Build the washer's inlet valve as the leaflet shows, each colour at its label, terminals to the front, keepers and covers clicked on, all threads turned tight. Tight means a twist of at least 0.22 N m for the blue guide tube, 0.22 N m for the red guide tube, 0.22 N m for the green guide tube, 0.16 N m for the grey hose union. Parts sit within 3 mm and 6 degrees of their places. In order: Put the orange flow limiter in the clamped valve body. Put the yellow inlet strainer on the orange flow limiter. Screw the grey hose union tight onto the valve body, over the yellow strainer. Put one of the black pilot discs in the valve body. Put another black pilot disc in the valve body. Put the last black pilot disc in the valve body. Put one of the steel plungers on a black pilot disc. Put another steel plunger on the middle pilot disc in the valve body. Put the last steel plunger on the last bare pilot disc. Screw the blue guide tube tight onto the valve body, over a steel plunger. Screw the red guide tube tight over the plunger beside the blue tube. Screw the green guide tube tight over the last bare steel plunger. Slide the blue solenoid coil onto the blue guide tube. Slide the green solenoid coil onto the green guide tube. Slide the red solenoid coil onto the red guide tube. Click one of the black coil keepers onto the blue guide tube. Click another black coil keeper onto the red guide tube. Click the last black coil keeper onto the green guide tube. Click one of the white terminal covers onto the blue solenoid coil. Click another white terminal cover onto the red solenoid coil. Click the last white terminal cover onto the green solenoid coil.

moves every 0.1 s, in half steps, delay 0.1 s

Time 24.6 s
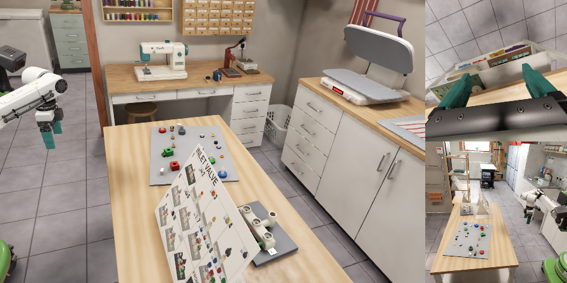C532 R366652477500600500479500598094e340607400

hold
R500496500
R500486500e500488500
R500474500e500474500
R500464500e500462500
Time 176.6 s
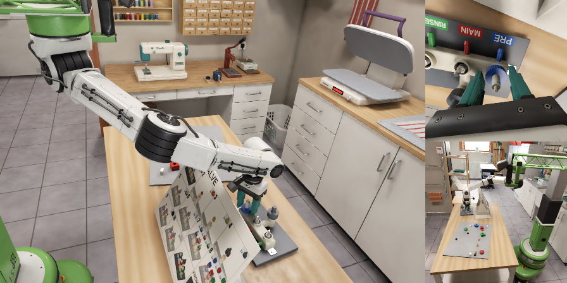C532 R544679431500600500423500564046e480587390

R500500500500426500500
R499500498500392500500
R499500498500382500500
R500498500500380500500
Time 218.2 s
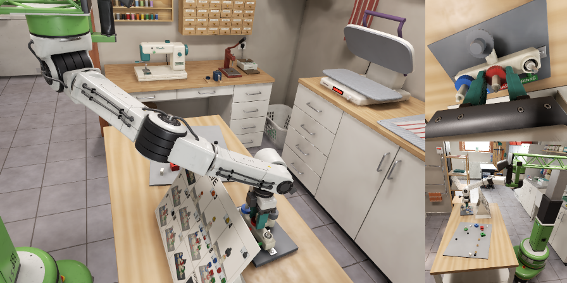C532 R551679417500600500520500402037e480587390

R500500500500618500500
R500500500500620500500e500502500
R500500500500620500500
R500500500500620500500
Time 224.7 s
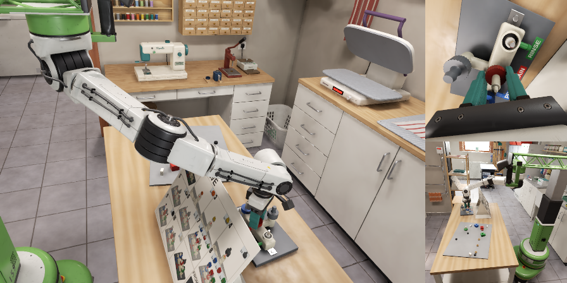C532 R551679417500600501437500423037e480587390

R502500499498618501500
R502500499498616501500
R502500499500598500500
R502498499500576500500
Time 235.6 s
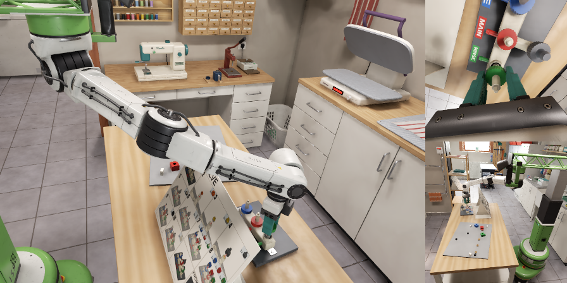C532 R558669403500600500555500584037e480584390

R498500501500498500500
R498498501
hold
hold
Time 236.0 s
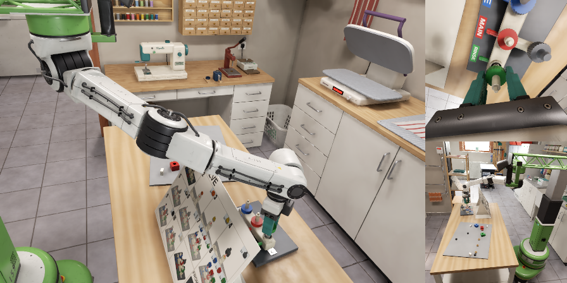C532 R558669403500600500554500584037e480584390

hold
R500510500
R500522500
R500532500
R500534500
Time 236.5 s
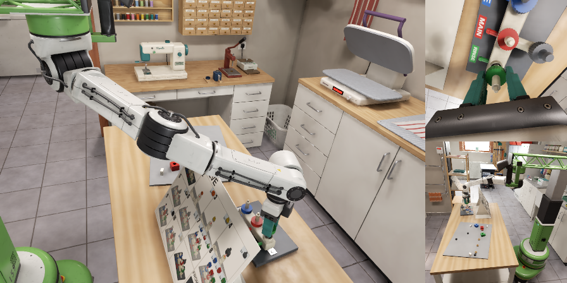C532 R558672403500600500554500584037e481586391

R500528500
R500518500
R500510500
hold
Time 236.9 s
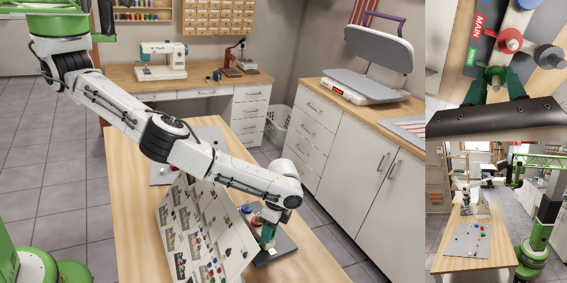C532 R558677403500600500554500584037e481590393

hold
R500500500500520500500
R500500500500542500500
R500500500500562500500
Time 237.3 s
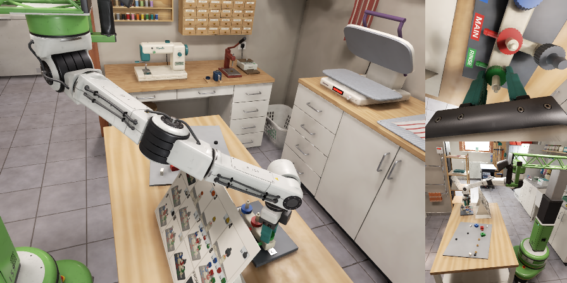C532 R558678403500600500559500581037e481590393

R500500500500578500500
R500500500500594500500
R500502500500608500500
R500502500500614500500
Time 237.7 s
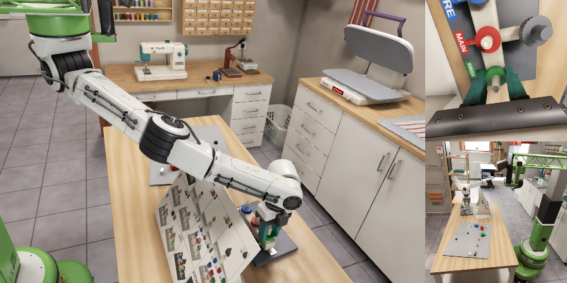C532 R558678403500600500593500537037e481590393

R500502500500616500500
R500502500500616500500
R500500500500616500500
R500500500500616500500
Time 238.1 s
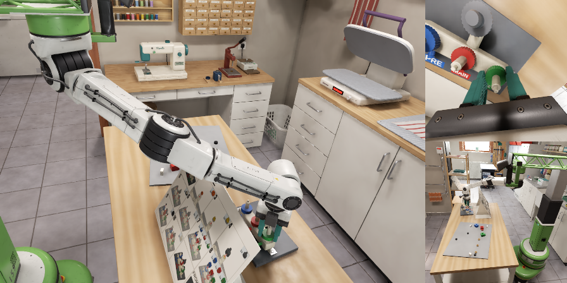C532 R558678403500600500588500453037e481589393

R500500500500616500500
R500502500500616500500
R500502500500616500500
R500502500500616500500
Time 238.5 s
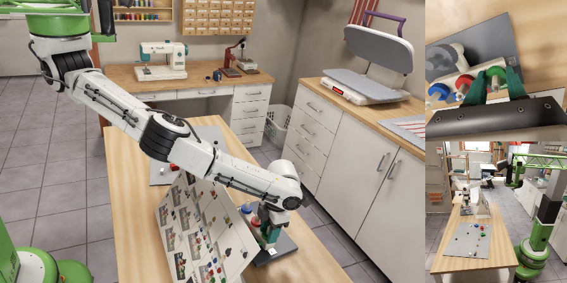C532 R558678403500600500521500402037e482589393

R500502500500616500500
R500502500500616500500
R500500500500616500500
R500500500500616500500
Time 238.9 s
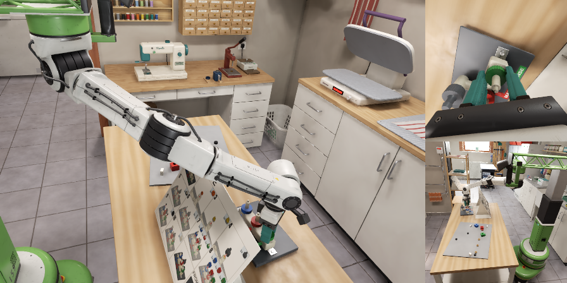C532 R558678403500600500439500421037e482588393

R500500500500616500500
R500502500500616500500
R500502500500616500500
R500502500500616500500
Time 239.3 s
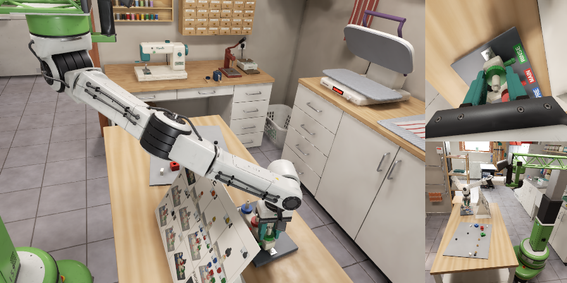C532 R558678403500600500400500496037e482588393

R500502500500614500500
R500502500500614500500
R500500500500608500500
R500500500500568500500
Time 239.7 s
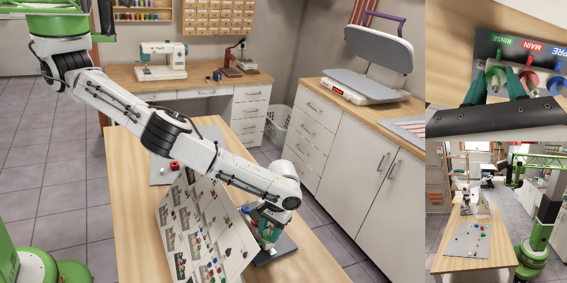C532 R558678403500600500432500574037e482587394

R500500500500524500500
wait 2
R500500500500500500510
R500500500500500500509
hold
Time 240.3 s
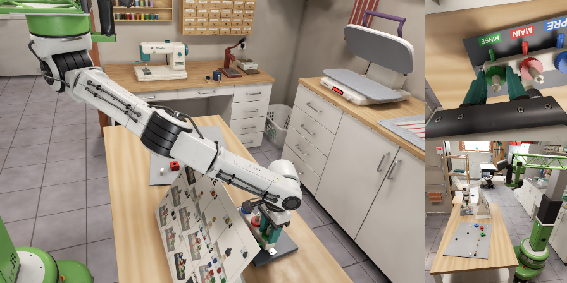C532 R558678403500600500457500590037e483587394

hold
hold
hold
R500500500500492500500
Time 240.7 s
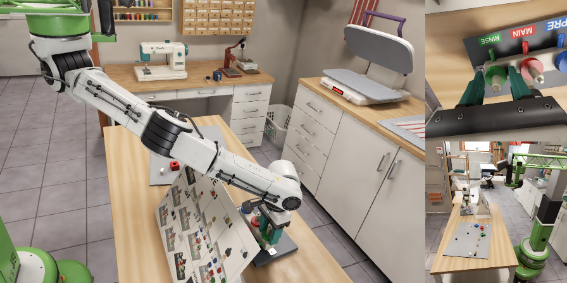C532 R558679403500600500457500590046e483587394

R500500500500452500500
R498500501500406500500
R499498498500384500500
R499498498500380500500
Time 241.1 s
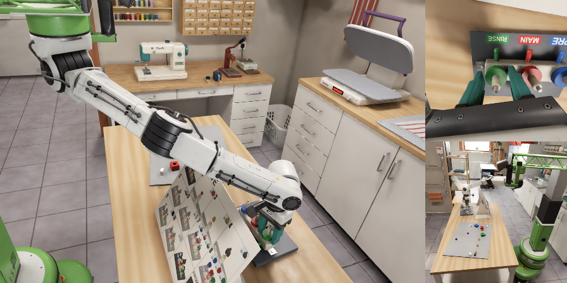C532 R558679403500600500428500570046e482587394

R500498500500382500500
R501498502500382500500
R500500500500380500500
R500500500500380500500
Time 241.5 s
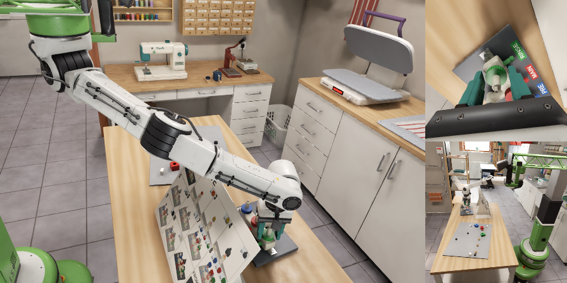C532 R558678403500600500401500488046e482588394

R500498500500380500500
R500498500500380500500
R499500498500382500500
R499500498500382500500
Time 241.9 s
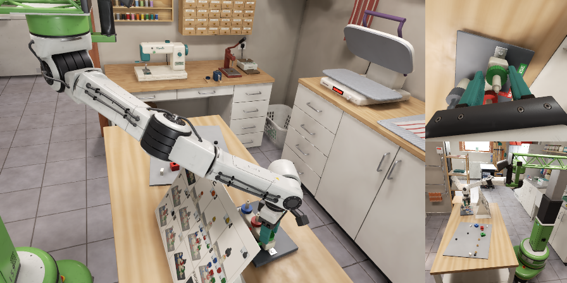C532 R558678403500600500448500414046e482589394

R500500500500380500500
R500500500502380499500
R500500500500382500500
R500500500500382500500
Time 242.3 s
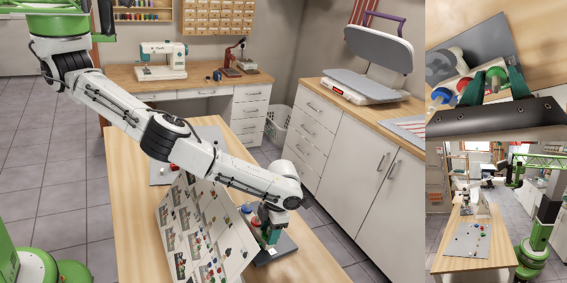C532 R558678403500600500535500406046e482589393

R500498503500380500500
R499498498500380500500
R499498498500380500500
R500500500501382502500
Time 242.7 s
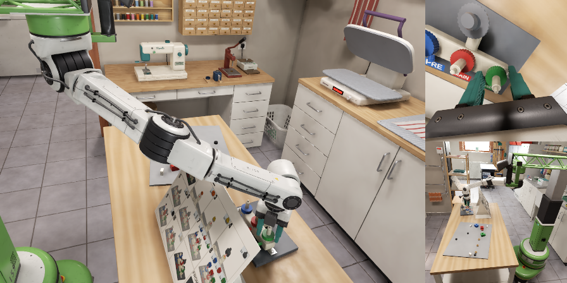C532 R558678403500600500595500468046e481590393

R500500500500382500500
R500500500500388500460
R500498500500430500460
R498498501500476500460
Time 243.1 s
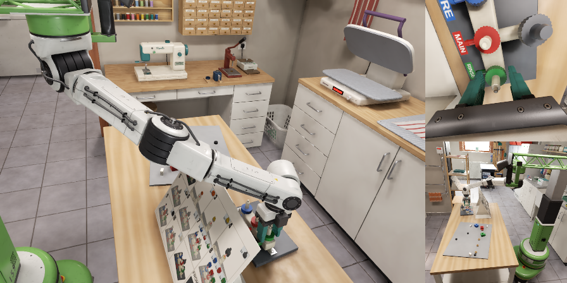C532 R558679403500600500585500552046e481590393

hold
hold
R500500500500500500460
R500500500500500500490
